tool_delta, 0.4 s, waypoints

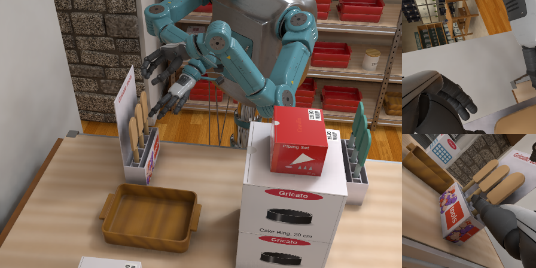R -89 852 1111, -29 92 -26, -54 -38 -75, 28, tips 56 104 74, 27 141 101, 4 154 102. L -138 658 1038, -67 56 -49, 59 0 -81, 27, tips 15 -26 124, 21 -68 125, 4 -68 125. Camera 2041, 0 64 77, 100 0 0

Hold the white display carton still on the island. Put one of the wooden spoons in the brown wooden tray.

R500502506500500500501t500500500i500502497m500500500 L504498512500500500501t500499500i500500499m500500500
